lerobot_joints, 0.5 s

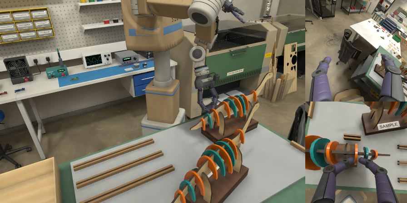R joints 92 28 -136 123 -72 -40 -40, 330 -348 159, 32 -32 -89, -67 -74 2, 11, tips 0 -14 146, 0 14 146. L joints 38 78 -18 142 -59 -21 -124, 425 293 437, 78 -35 -52, -12 -90 43, 126, tips 0 75 146, 0 -74 147. Torso joints 738. Base. Camera 381 -1117 619, -33 81 -49, 94 35 -6
{"right_j1.pos": 91.9, "right_j2.pos": 28.0, "right_j3.pos": -135.7, "right_j4.pos": 123.2, "right_j5.pos": -72.3, "right_j6.pos": -39.9, "right_j7.pos": -39.9, "right_grip.pos": 9, "right_thumb_x.pos": 0.0, "right_thumb_y.pos": -13.9, "right_thumb_z.pos": 145.8, "right_index_x.pos": 0.0, "right_index_y.pos": 13.8, "right_index_z.pos": 146.4, "left_j1.pos": 38.0, "left_j2.pos": 77.7, "left_j3.pos": -18.4, "left_j4.pos": 142.2, "left_j5.pos": -59.3, "left_j6.pos": -21.2, "left_j7.pos": -123.7, "left_grip.pos": 100, "left_thumb_x.pos": 0.0, "left_thumb_y.pos": 74.6, "left_thumb_z.pos": 146.0, "left_index_x.pos": 0.0, "left_index_y.pos": -74.1, "left_index_z.pos": 146.5, "t1.pos": 738.4, "forward.pos": 0.0, "left.pos": 0.0, "turn_left.pos": 0.0}

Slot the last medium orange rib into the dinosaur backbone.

{"right_j1.pos": 98.5, "right_j2.pos": 34.6, "right_j3.pos": -138.2, "right_j4.pos": 131.5, "right_j5.pos": -75.8, "right_j6.pos": -36.6, "right_j7.pos": -30.5, "right_grip.pos": 9, "right_thumb_x.pos": 0.0, "right_thumb_y.pos": -14.0, "right_thumb_z.pos": 145.6, "right_index_x.pos": 0.0, "right_index_y.pos": 14.0, "right_index_z.pos": 146.3, "left_j1.pos": 37.9, "left_j2.pos": 77.6, "left_j3.pos": -18.5, "left_j4.pos": 142.2, "left_j5.pos": -59.3, "left_j6.pos": -21.4, "left_j7.pos": -123.8, "left_grip.pos": 100, "left_thumb_x.pos": 0.0, "left_thumb_y.pos": 74.6, "left_thumb_z.pos": 146.0, "left_index_x.pos": 0.0, "left_index_y.pos": -74.1, "left_index_z.pos": 146.5, "t1.pos": 739.0, "forward.pos": 0.0, "left.pos": 0.0, "turn_left.pos": 0.0}
